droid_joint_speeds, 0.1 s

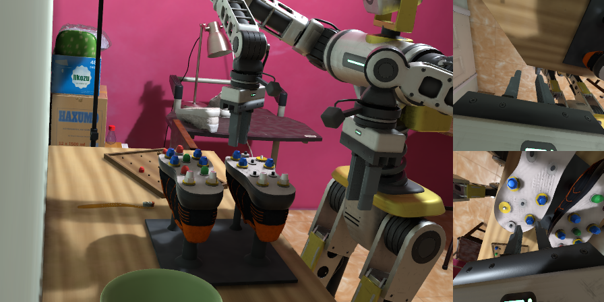R joints 117 24 -115 117 -73 68 141, 350 -62 1015, 0 0 -100, 84 55 0, 27. L joints 46 83 -34 123 -87 103 30, 330 359 1047, 0 0 -100, -14 -99 0, 30. Torso joints 457. Base. Camera 892 1043 1350, -41 -87 -28, -91 39 12

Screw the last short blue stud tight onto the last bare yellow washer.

[0.32, 0.70, -0.11, 0.51, 0.06, 0.15, -1.07, 0.76, -0.02, 0.02, 0.00, -0.01, 0.00, -0.03, -0.03, 0.72, 0.001, 0.000, 0.000, 0.00]
